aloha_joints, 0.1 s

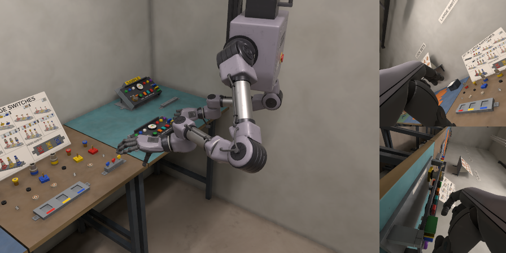R joints -22 4 105 82 -20 -148, 442 -205 81, 89 -25 -38, 34 92 20, 24, tips 15 20 108, 23 73 110, 5 44 74, -11 40 66, -27 38 59. L joints -38 49 136 141 53 -96, 379 374 228, 60 22 -77, -72 -26 -64, 96, tips 15 12 123, 26 -105 124, 5 -106 125, -16 -106 122, -40 -102 103. Torso joints 605. Base. Camera -202 1332 981, 30 -82 -49, -94 -35 1
[-0.665, 0.856, 2.382, 2.454, 0.931, -1.677, 1.00, 0.015, 0.012, 0.123, 0.026, -0.105, 0.124, 0.005, -0.106, 0.125, -0.016, -0.106, 0.122, -0.040, -0.102, 0.103, -0.378, 0.073, 1.829, 1.430, -0.354, -2.579, 0.25, 0.015, 0.020, 0.108, 0.023, 0.073, 0.110, 0.005, 0.044, 0.074, -0.011, 0.040, 0.066, -0.027, 0.038, 0.059, 0.605, 0.000, 0.000, 0.000]

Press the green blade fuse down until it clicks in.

[-0.665, 0.856, 2.382, 2.454, 0.931, -1.677, 1.00, 0.015, 0.012, 0.123, 0.026, -0.105, 0.124, 0.005, -0.106, 0.125, -0.016, -0.106, 0.122, -0.040, -0.102, 0.103, -0.392, 0.055, 1.881, 1.311, -0.364, -2.473, 0.25, 0.015, 0.020, 0.108, 0.024, 0.074, 0.110, 0.005, 0.044, 0.074, -0.012, 0.040, 0.066, -0.027, 0.038, 0.059, 0.605, 0.000, 0.000, 0.000]
